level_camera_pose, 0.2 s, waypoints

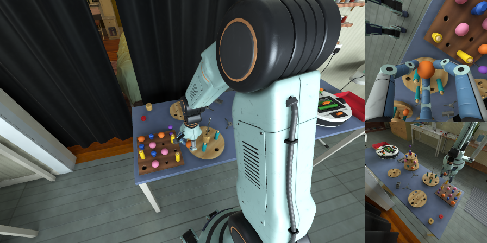R 34 599 397, -1 100 0, -28 0 96, 33, tips 0 -25 146, 21 12 146, -20 12 146. Base. Camera 745, 0 74 67, 100 0 0
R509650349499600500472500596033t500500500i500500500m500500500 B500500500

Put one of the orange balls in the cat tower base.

R521650353500600500474500597018t500511496i488493495m512492494
